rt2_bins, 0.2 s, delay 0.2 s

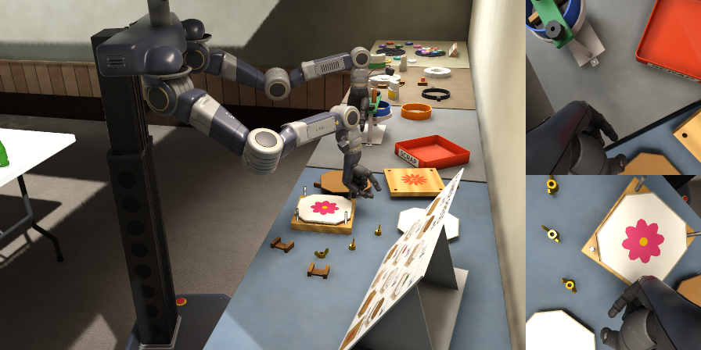R 635 -174 942, 76 -18 -62, -60 14 -78, 7, tips 15 31 125, 15 63 126, 6 44 74, -10 40 66, -21 39 60. L 652 202 1003, -10 -67 -74, -11 -73 67, 10, tips 15 -29 124, 15 -65 125, 7 -43 74, -10 -40 66, -21 -39 59. Base. Camera 394 -1524 1658, -5 90 -44, 100 3 -5

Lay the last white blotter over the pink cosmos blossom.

0 138 122 128 128 127 123 238 128 128 128 128 128 128 128 128 128 128 128 128 128 128 128 128 128 128 128 128 128 230 128 128 128 128 128 128 128 128 128 128 128 128 128 128 128 128 128 128
